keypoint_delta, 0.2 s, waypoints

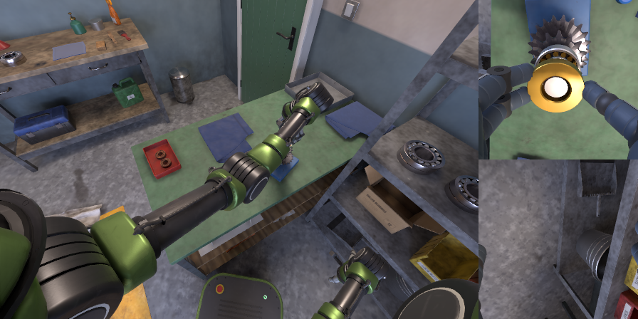R 431 920 119, 32 91 28, 69 -42 58, 126, tips 0 -75 146, 12 74 147, -12 74 147. L 200 606 560, 2 100 -2, -62 3 79, 41, tips 0 28 144, 12 -29 146, -12 -30 146. Base. Camera 1642, 0 81 59, 100 0 0

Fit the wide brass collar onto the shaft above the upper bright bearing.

R500500500500500500500500500i500500500m500500500 L500500500510500489492501512t500481494i500517496m500516496 B500500500
